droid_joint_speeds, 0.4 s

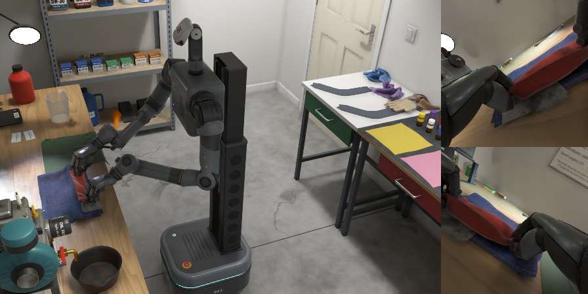R joints 12 33 -44 103 -7 -38 56, 587 -71 39, 33 23 -92, 91 20 37, 0, tips 16 45 121, 24 58 125, 6 57 124, -13 52 121. L joints -2 13 -34 102 -38 -54 61, 562 116 32, 39 3 -92, -91 -16 -38, 0, tips 15 -44 121, 24 -57 125, 6 -55 125, -13 -48 121. Torso joints 675. Base. Camera 637 1774 1366, -31 -77 -56, -93 36 2

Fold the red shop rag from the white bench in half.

[-0.01, -0.02, 0.00, -0.04, -0.03, 0.03, 0.00, 1.00, 0.000, 0.000, 0.000, 0.000, 0.000, 0.000, 0.000, 0.000, 0.000, 0.000, 0.000, 0.000, 0.00, -0.01, 0.00, -0.04, -0.03, 0.03, 0.03, 1.00, 0.000, 0.000, 0.000, 0.000, 0.000, 0.000, 0.000, 0.000, 0.000, 0.000, 0.000, 0.000, 0.000, 0.000, 0.000, 0.000]
